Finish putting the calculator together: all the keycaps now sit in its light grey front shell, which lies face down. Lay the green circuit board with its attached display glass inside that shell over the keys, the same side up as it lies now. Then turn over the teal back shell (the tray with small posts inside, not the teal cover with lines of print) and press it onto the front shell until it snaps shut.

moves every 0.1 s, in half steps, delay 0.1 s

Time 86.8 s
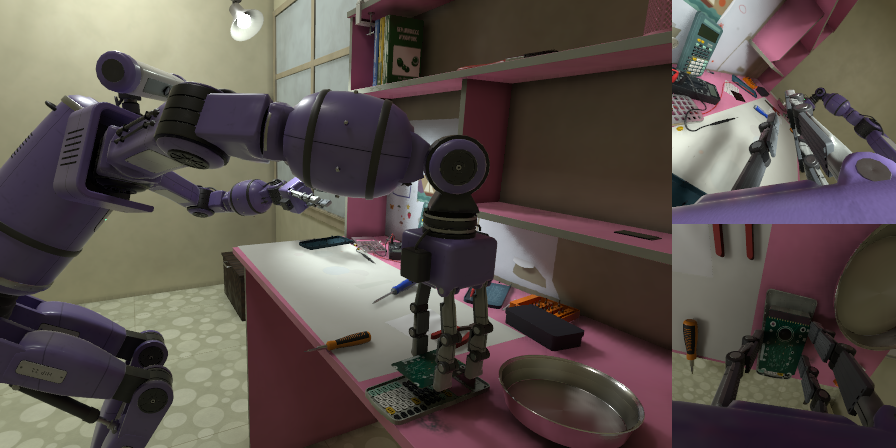C512 R533568371500600500550500413059e451497391 L490542535560495420458413473017e376560617

hold
hold
hold
hold
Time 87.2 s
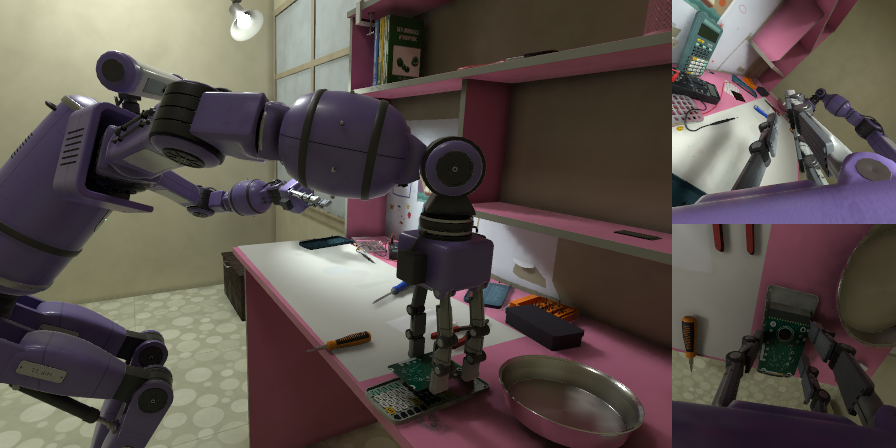C512 R532568371500600500550500413059e450496390 L490542535560495420458413473017e376560617

hold
hold
hold
hold
R498500499
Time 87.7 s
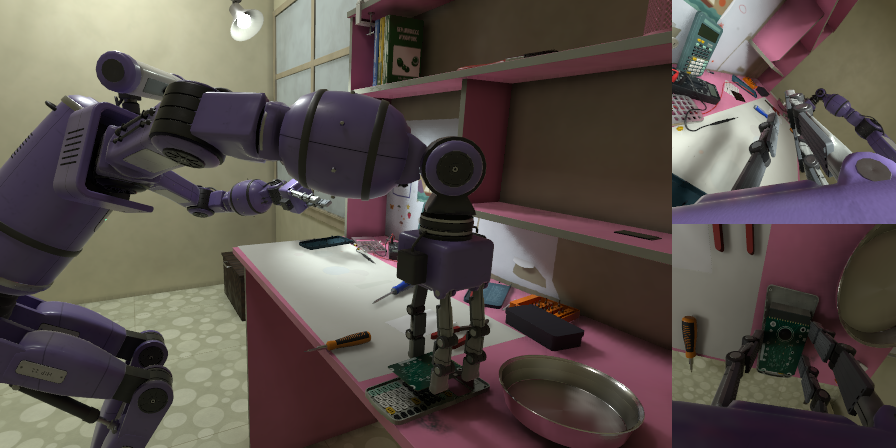C512 R532568371500600500550500413059e450496390 L490542535560495420458413473017e376560617

R495502497
R492504494
R488506492
R488508492
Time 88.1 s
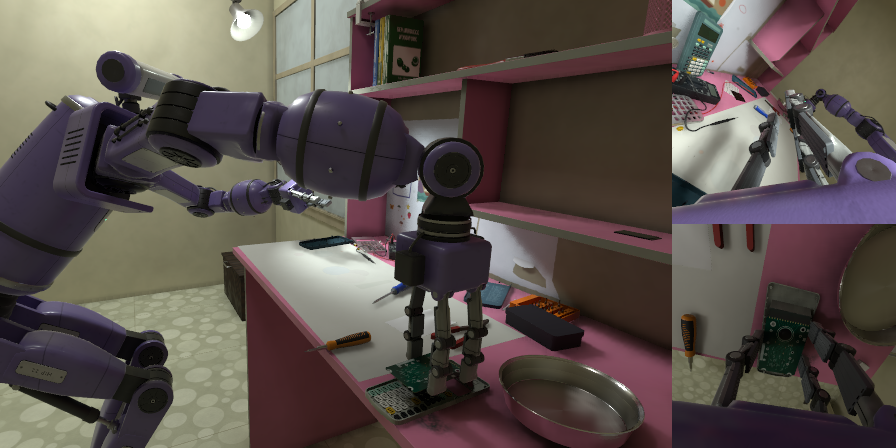C512 R531569370500600500550500413059e450496389 L490542535560495420458413473017e376560617

R490510493
R491512496
R491512496
R491508496
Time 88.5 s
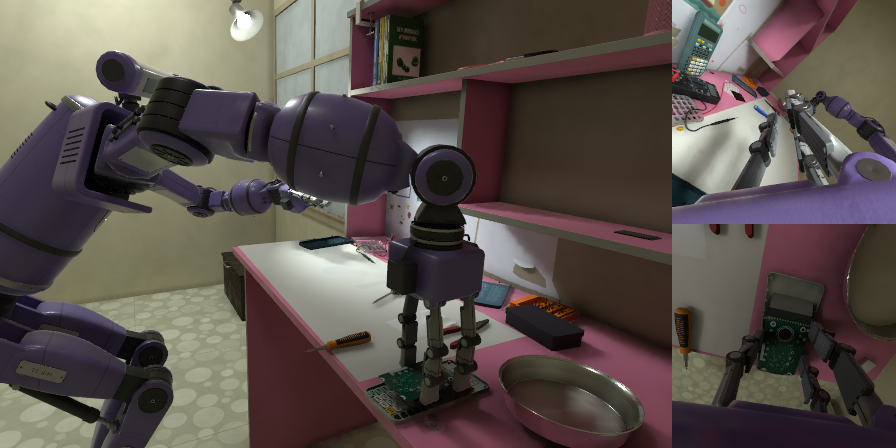C512 R529571369500600500550500413059e448495388 L490542535560495420458413473017e376560617

R490508493
R492506494
R493504497
R496504498
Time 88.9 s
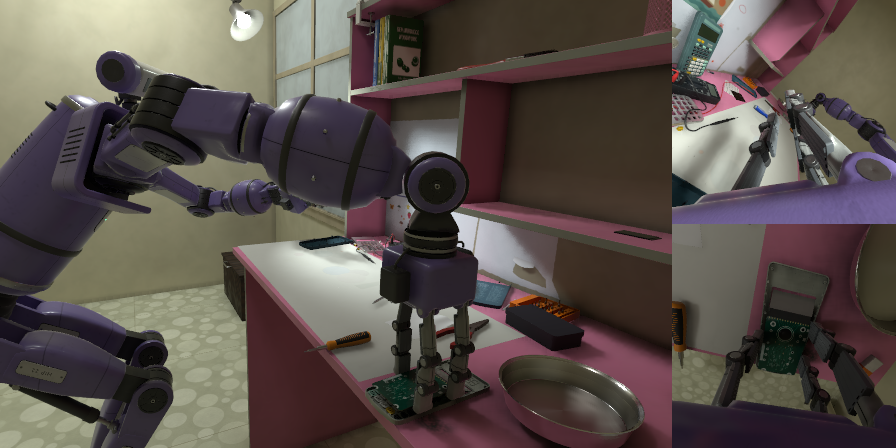C512 R527573368500600500549500413059e446495387 L490542535560495420458413473017e376560617

hold
R500502500
hold
hold
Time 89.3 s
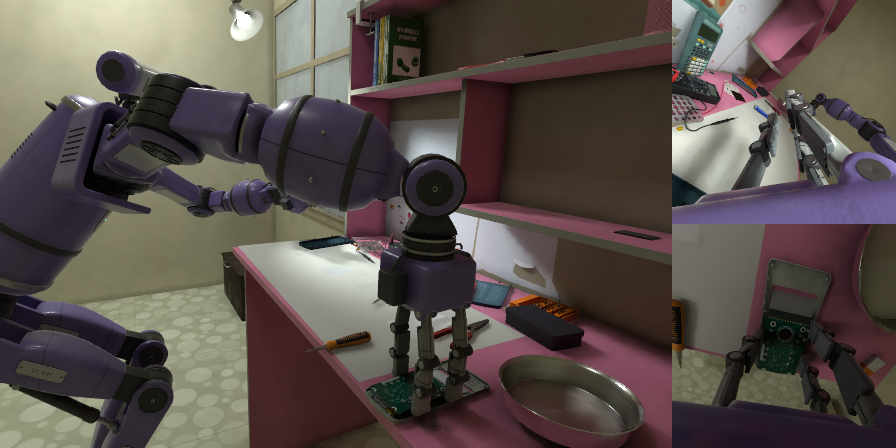C512 R526573367500600500550500413059e446495387 L490542535560495420458413473017e376560617

hold
hold
hold
hold
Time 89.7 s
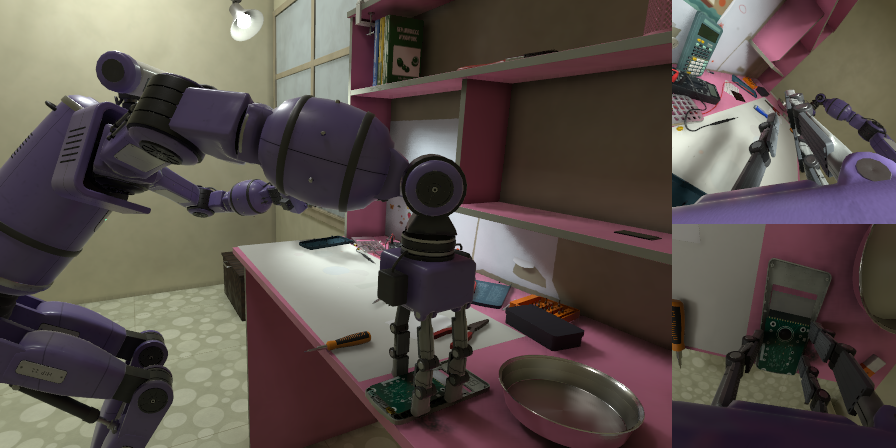C512 R526574367500600500549500413059e446495387 L490542535560495420458413473017e376560617

hold
hold
hold
hold
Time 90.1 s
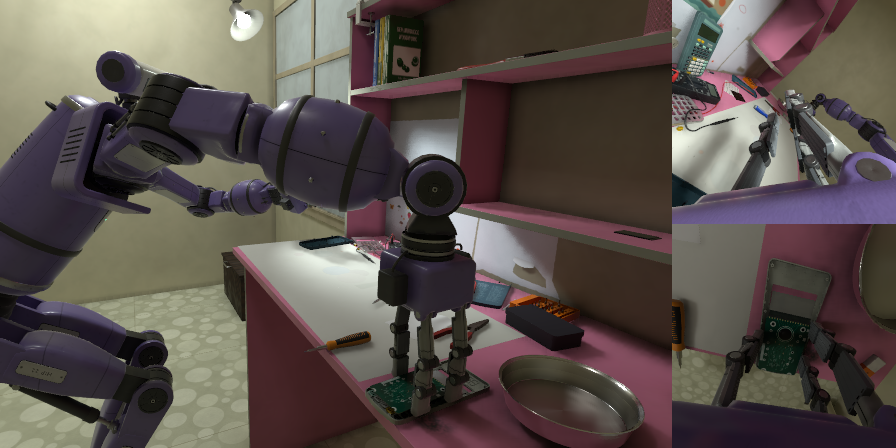C512 R526573367500600500550500413059e446495387 L490542535560495420458413473017e376560617

hold
hold
hold
R500500500500500500510
R500500500500500500507
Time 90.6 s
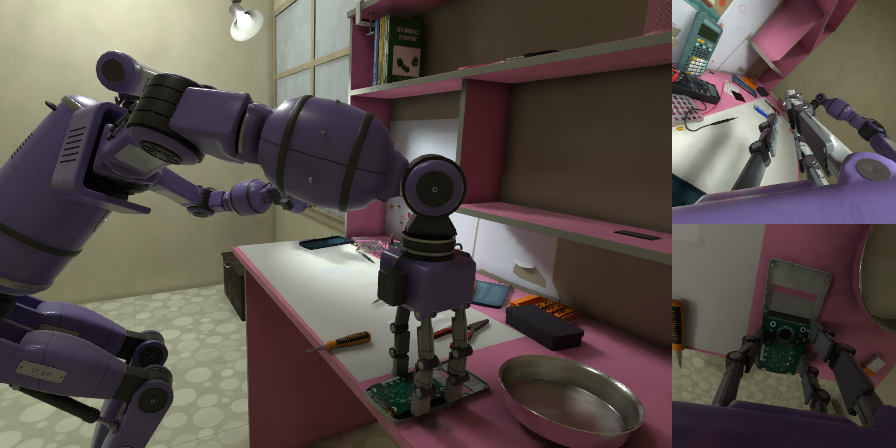C512 R526573367500600500550500413059e446495387 L490542535560495420458413473017e376560617

hold
hold
hold
R500498500
